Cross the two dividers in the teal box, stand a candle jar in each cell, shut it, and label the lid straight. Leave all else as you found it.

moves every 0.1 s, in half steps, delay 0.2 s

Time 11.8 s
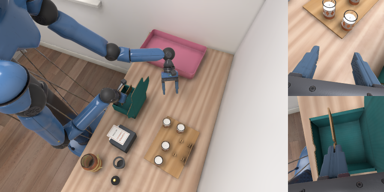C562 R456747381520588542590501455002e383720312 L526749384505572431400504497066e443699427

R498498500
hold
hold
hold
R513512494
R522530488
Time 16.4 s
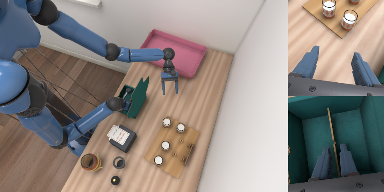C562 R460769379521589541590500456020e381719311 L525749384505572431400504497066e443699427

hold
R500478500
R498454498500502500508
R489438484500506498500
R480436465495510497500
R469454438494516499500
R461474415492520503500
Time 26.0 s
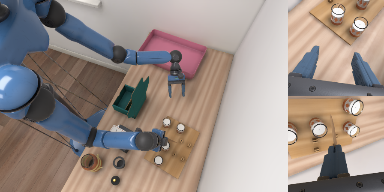C562 R508733313540589522513471595001e417720314 L535749379505572431400504497066e452699422

R456484516465448488500
R471488511477466494500
R487494504487482498500
hold
hold
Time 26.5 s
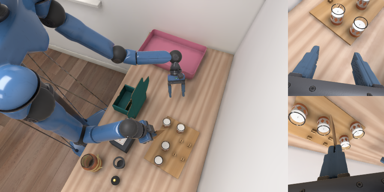C562 R498729317542590513470500595001e407721316 L535749379505572431400504497066e452699422

hold
R500500500
B500502498
B498507492
B495515484
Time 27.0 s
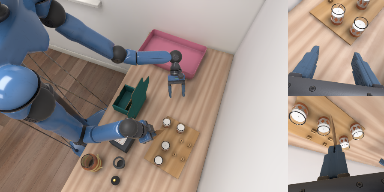C562 R498729317542590513470500595001e407721316 L535749379505572431400504498066e452699422

B492523475
R495496505500500498500 B490531468
B488537461
B487542456
B486546451
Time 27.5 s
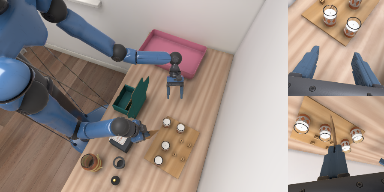C562 R486729318543590509480500598001e396721327 L529749376498572431400504508066e452699427

R502500502 B486549448
B486550446
B486551446
B485550447
B485547450
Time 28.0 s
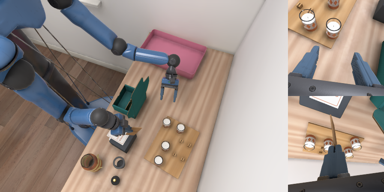C562 R465729324544590500500500600001e378721351 L518749373484572433404504528066e453699438

B487543454
B489539458
R501502496 B490534464
B491527471
B493519479
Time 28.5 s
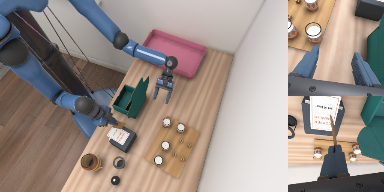C562 R447729334544590492518500598001e366721375 L509749372472572436410504544066e455699448

B496511487
hold
hold
hold
hold
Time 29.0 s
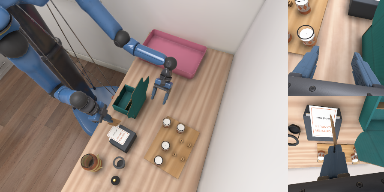C562 R443729336543590490522500598001e364721381 L506749371470572438412504548066e456699450

hold
hold
hold
hold
hold
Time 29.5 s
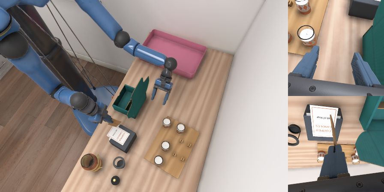C562 R443729336543590490522500598001e364721381 L506749371470572438412504548066e456699450

R490500510489484504500
R482500527475464506500
R484502545463444508500
R489506555455428512500
R500510561454420514500
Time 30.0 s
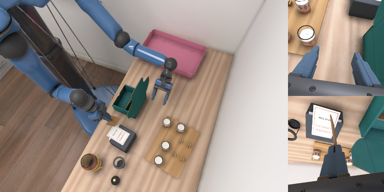C562 R440730341542589485496518598001e358721384 L506749371469572438412504548066e456699449

R511512563454416516500
R513514561452416515500
R513516561452418515500
R511514563452418515500
R509514565452416515500
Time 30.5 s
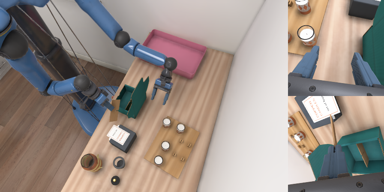C562 R442733358544587478428549549001e347720385 L506749371469572438412504548066e456699450

R507518564450416515500
R511518563447416513500
R517520562448418515500
R522524559448420515500
R532528553448424515500
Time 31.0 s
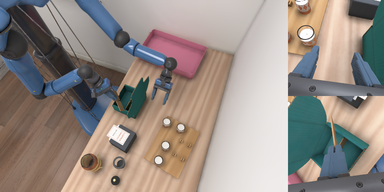C562 R445738376551582474418538458001e342718379 L506749371470572438412504548066e456699450

R536528544450432515500
R532524531459448511500
R525518516473466509500
R513508506487484504500
R504502501
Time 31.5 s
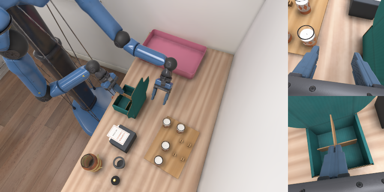C562 R454745387557577471454501411001e347720377 L506749371470572438412504548066e456699450

hold
hold
R513512494502500500500
R526526487
R521538490
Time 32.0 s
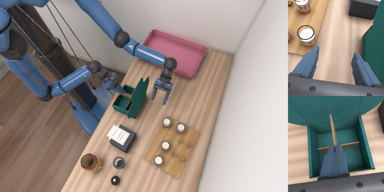C562 R456747386558577471456500410001e348720377 L506749371470572438412504548066e456699450

R510548496
R502544498
R498536500
R498532500
R498534500
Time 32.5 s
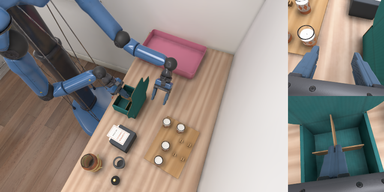C562 R459758385558577472455500410001e349720378 L506749371470572438412504548066e456699450

R500534500
R500532500
R500532500
R498528500
R500516500
